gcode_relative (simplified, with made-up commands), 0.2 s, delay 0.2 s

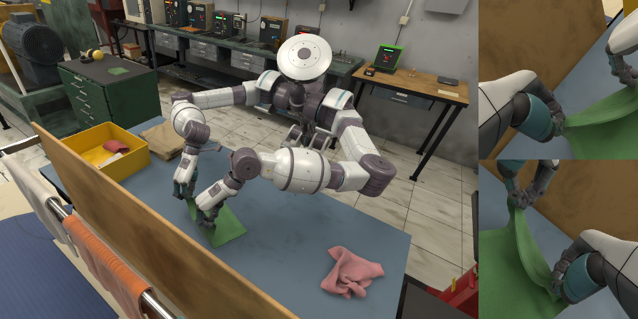R 846 -98 93, 0 0 -100, 98 19 0, 1, tips 24 49 152, 31 71 155, 5 70 154. L 907 79 136, -1 0 -100, -92 40 1, 0, tips 22 -55 150, 29 -67 154, 5 -66 154. Base. Camera 1312 462 825, -65 -45 -61, -60 80 5

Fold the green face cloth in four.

T1 G91 G1 X0.0 Y0.0 Z0.0 A0.0 B0.0 C0.0 S0.0
T2 G91 G1 X0.3 Y-0.2 Z-0.4
